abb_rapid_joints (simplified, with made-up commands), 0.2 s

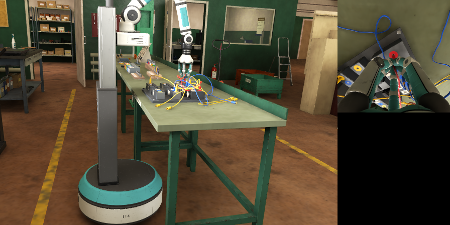R joints -2 39 127 0 14 87, 449 11 978, 0 0 -100, 8 -100 0, 5, tips 0 -11 147, 9 -4 145, 8 9 148, -5 7 146, -11 -4 147. Torso joints 893. Base. Camera -199 -1914 1259, 26 93 -26, 96 -26 4
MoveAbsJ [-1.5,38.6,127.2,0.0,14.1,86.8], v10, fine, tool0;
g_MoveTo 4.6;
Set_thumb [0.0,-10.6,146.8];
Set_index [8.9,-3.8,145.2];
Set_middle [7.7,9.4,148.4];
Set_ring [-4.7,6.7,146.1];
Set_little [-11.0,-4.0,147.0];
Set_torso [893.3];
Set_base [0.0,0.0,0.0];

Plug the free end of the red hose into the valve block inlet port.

MoveAbsJ [-1.8,39.5,126.8,0.2,13.6,86.9], v30, fine, tool0;
g_MoveTo 0.0;
Set_thumb [0.0,-9.9,146.9];
Set_index [6.8,-2.2,144.1];
Set_middle [4.9,6.3,146.8];
Set_ring [-0.7,1.3,142.7];
Set_little [-6.1,-1.7,144.2];
Set_base [0.1,0.0,0.0];
